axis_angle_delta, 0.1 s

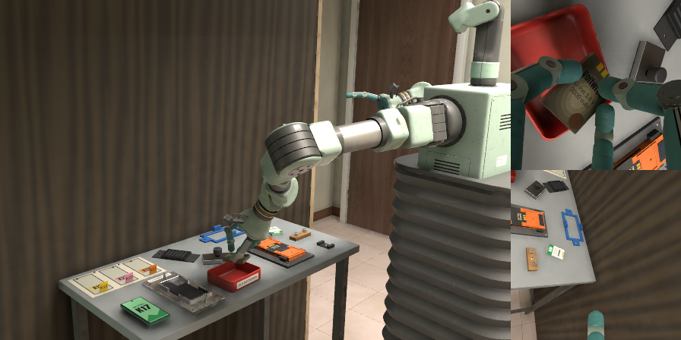R 469 -60 391, 41 85 -33, 91 -39 13, 142, tips 0 -82 147, 71 41 147, -71 41 147. L 407 492 81, 51 21 -83, 76 34 55, 26, tips 0 11 141, 25 -7 145, -25 -4 145. Camera -660 1285 648, 75 -61 -25, -63 -78 1

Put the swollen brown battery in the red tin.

right position: 0.0 0.0 0.0; rotation: 0.86 -0.51 0.02 0.1
left position: -0.6 1.8 -1.1; rotation: 0.09 0.34 0.94 1.9; gripper: 1.1; thumb: 0.0 0.0 -0.1; index: -2.2 0.4 -0.9; middle: 2.2 0.3 -0.9
